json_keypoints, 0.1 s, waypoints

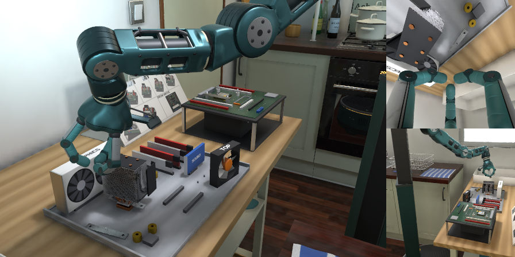R 624 187 148, 31 9 -95, 27 95 18, 15, tips 0 -17 136, 13 8 136, -13 8 136. Base. Camera 431 759 488, 0 -91 -41, -100 0 0
{"arm": {"points": [586.6, 175.6, 261.6, 619.5, 170.0, 145.0, 628.9, 203.1, 151.4], "thumb": [0.0, -16.5, 136.2], "index": [13.4, 7.7, 135.8], "middle": [-13.4, 7.7, 136.0]}, "base": [0.0, 0.0, 0.000]}

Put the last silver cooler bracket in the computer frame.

{"arm": {"points": [586.8, 179.5, 258.2, 622.2, 173.5, 142.4, 624.6, 208.4, 146.7], "thumb": [0.0, -16.7, 135.7], "index": [13.2, 7.3, 135.5], "middle": [-13.2, 7.4, 135.6]}, "base": [0.1, 0.0, 0.000]}
